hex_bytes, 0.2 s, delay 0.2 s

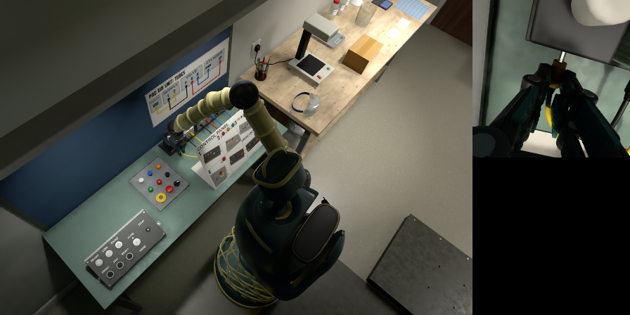R -199 1541 894, 0 100 1, 68 0 74, 13. Base. Camera 1603, 7 87 49, 100 -8 0

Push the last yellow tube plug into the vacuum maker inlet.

83D80280480C8017FEFFF800800800
